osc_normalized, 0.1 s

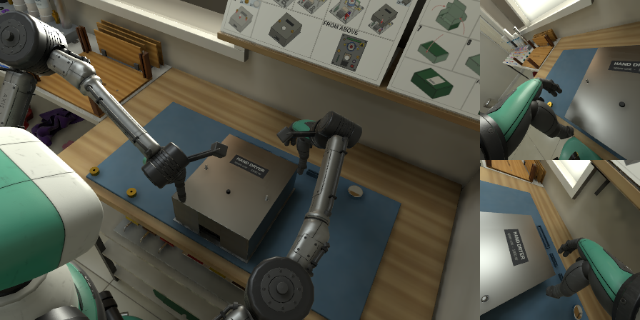R 679 7 160, -3 6 -100, 49 87 4, 78, tips 15 0 124, 24 93 125, 6 93 125, -10 40 66, -22 39 60. L 401 115 160, 9 1 -100, -30 -95 -3, 79, tips 14 0 124, 24 -94 125, 7 -94 126, -10 -40 66, -22 -39 60. Base. Camera 174 -356 811, 44 50 -75, 78 -63 4

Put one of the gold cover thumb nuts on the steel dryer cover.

[0.000, 0.000, 0.000, 0.000, 0.000, 0.000, -0.62, 0.000, 0.000, 0.000, 0.000, 0.000, 0.000, 0.000, 0.000, 0.000, 0.000, 0.000, 0.000, 0.000, 0.000, 0.000, 0.000, 0.000, 0.000, 0.000, 0.000, 0.000, -0.64, 0.000, 0.000, 0.000, 0.000, 0.000, 0.000, 0.000, 0.000, 0.000, 0.000, 0.000, 0.000, 0.000, 0.000, 0.000, 0.000, 0.000, 0.012]
